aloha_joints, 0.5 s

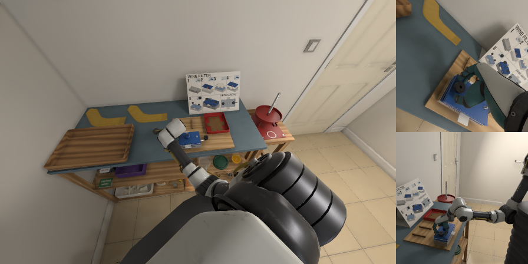R joints 15 0 89 -19 -73 31, 518 -286 892, -1 -1 -100, 86 -51 0, 37, tips 15 21 124, 24 73 125, 6 73 125, -9 40 62, -22 40 55. Torso joints 440. Base. Head -41 50. Camera 50 -53 1539, 49 -42 -76, -65 -76 0
[0.268, 0.007, 1.558, -0.329, -1.272, 0.538, 0.38, 0.015, 0.021, 0.124, 0.024, 0.073, 0.125, 0.006, 0.073, 0.125, -0.009, 0.040, 0.062, -0.022, 0.040, 0.055, 0.440, 0.000, 0.000, 0.000, -0.711, 0.868]

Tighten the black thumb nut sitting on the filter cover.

[0.324, 0.320, 1.558, 0.676, -1.349, -0.594, 0.38, 0.015, 0.020, 0.124, 0.024, 0.073, 0.125, 0.007, 0.072, 0.125, -0.010, 0.040, 0.065, -0.022, 0.040, 0.059, 0.440, 0.000, 0.000, 0.000, -0.710, 0.868]
